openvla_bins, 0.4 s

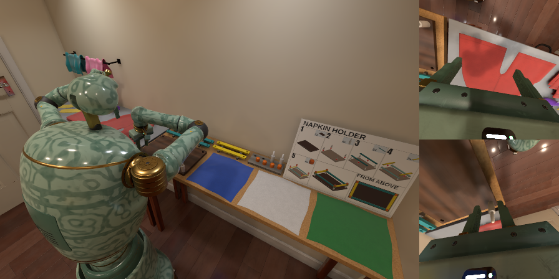R -364 31 1027, -18 71 68, -66 43 -62, 36. L -573 -147 1091, 0 82 57, -89 -26 39, 110. Base. Camera 687, 0 -82 -57

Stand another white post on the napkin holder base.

160 115 121 128 142 137 83 128 128 128 128 128 128 255 128 128 128
